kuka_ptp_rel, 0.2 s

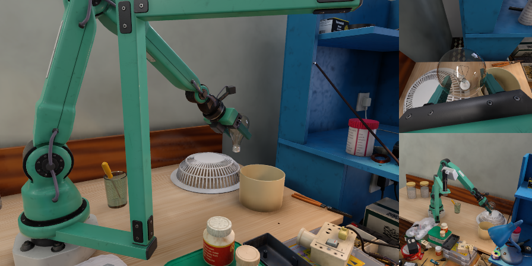R joints 40 13 118 -1 172, 418 -351 199, 58 -49 -65, -57 -82 11, 67. Camera -397 -440 396, 94 26 -23, 27 -96 0

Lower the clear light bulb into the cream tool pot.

PTP_REL {A1 4.18, A2 2.69, A3 -2.83, A4 0.83, A5 0.10}
GRIP(64.8)
